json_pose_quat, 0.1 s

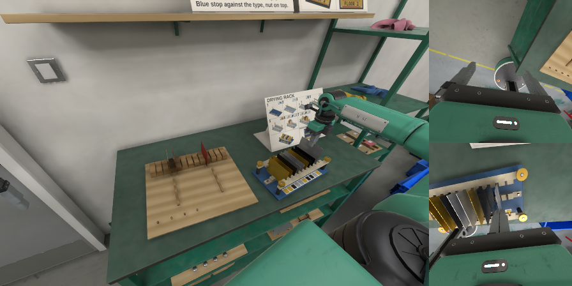R 396 -738 150, 0 0 -100, -6 -100 0, 0. L 553 287 264, 0 0 -100, 0 -100 0, 110. Base. Head -32 38. Camera 127 -47 623, 67 -41 -62, -53 -85 0
{"right": {"position": [0.396, -0.738, 0.150], "rotation": [0.001, -1.000, 0.029, 0.000], "gripper": 0.000}, "left": {"position": [0.553, 0.287, 0.264], "rotation": [0.000, -1.000, 0.000, 0.001], "gripper": 0.110}, "base": [0.000, 0.000, 0.000], "head": [-0.555, 0.667]}

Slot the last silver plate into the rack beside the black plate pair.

{"right": {"position": [0.395, -0.738, 0.146]}, "left": {"rotation": [0.000, -1.000, 0.000, 0.000]}}
